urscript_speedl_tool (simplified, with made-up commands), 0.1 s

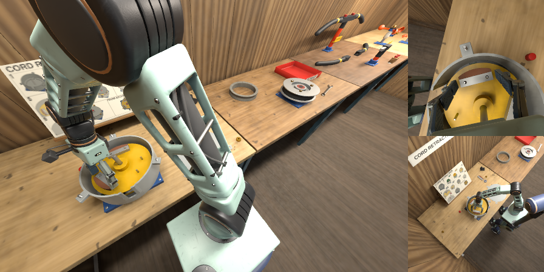R -381 498 209, -13 96 -23, -87 0 48, 103. Base. Camera 1461, 0 77 64, 100 0 0

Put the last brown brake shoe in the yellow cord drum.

speedl(in_tool([-0.083, 0.005, -0.181, 0.01, -0.10, 0.18]), a=5)
rq_move(52)
set_base([0.000, 0.000, 0.00])
